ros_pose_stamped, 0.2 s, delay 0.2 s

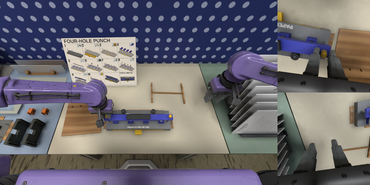R 409 -325 217, 0 0 -100, 0 100 0, 37. L 371 159 120, 1 0 -100, 0 100 0, 22. Base. Head 0 57. Camera 120 0 718, 54 0 -84, 0 -100 0
right_pose: {position: {x: 0.4085, y: -0.3250, z: 0.2170}, orientation: {x: 0.001, y: 1.000, z: 0.001, w: 0.002}}
right_gripper: {position: 0.0366}
left_pose: {position: {x: 0.3709, y: 0.1587, z: 0.1200}, orientation: {x: -0.001, y: 1.000, z: 0.002, w: 0.003}}
left_gripper: {position: 0.0217}
base: {forward: 0.0000, left: 0.0000, turn_left: 0.000}
head: {pan: -0.002, tilt: 0.999}

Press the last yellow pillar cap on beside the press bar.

right_pose: {position: {x: 0.4087, y: -0.3250, z: 0.2167}, orientation: {x: 0.001, y: 1.000, z: 0.001, w: 0.002}}
left_pose: {position: {x: 0.3732, y: 0.1698, z: 0.1427}, orientation: {x: -0.002, y: 1.000, z: 0.002, w: 0.003}}
base: {forward: 0.0001, left: 0.0000, turn_left: 0.000}
